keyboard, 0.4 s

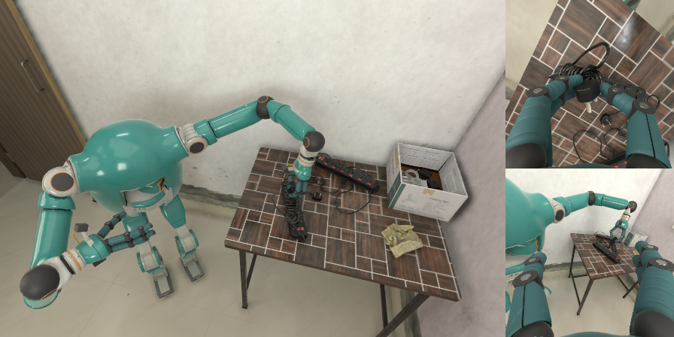R -331 638 459, 61 12 78, 77 -29 -56, 126, tips 0 -75 146, 12 74 147, -12 74 147. L 154 794 721, -22 97 -7, -28 0 96, 27, tips 0 22 145, 12 -18 145, -12 -27 147. Camera 972, 0 68 73, 100 0 0

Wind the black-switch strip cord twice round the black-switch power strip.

L> a48 f14 s32 e16 x15 thumb 0 0 1
